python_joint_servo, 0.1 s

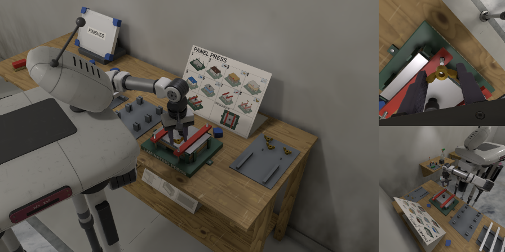R joints -82 109 55 136 51 98 45, 500 22 145, 0 0 -100, -95 30 0, 42. Torso joints 488. Base. Camera -38 -783 1029, 45 62 -65, 80 -59 -1
arm.servo_j([-1.426, 1.910, 0.965, 2.375, 0.896, 1.708, 0.777])
arm.gripper.move(0.042)
torso.move(0.488)
base.move(0.000, 0.000, 0.000)

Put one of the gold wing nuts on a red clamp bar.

arm.servo_j([-1.428, 1.893, 0.997, 2.400, 0.928, 1.689, 0.773])
arm.gripper.move(0.030)
